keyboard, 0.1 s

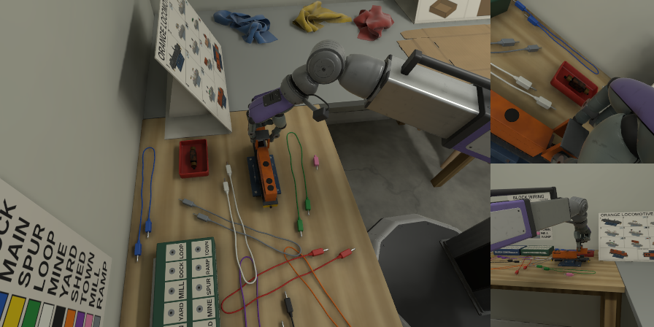R 45 534 436, 0 100 0, -100 0 -5, 8, tips 16 28 122, 17 70 123, 7 32 70, -8 29 64, -17 31 56. Base. Camera 625, 0 83 56, 100 0 0

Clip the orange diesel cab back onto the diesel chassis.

> f7 x8
